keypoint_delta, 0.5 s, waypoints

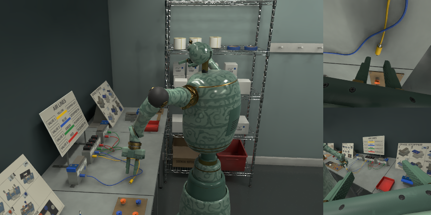R 176 377 2030, -83 17 -53, -54 -1 84, 110. L -155 772 1177, -12 91 -39, 96 0 -29, 30. Base. Camera 834, 0 34 94, 100 0 0

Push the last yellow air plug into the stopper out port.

R501500500498499500499500501 L498537498501501500501501501 B500500500
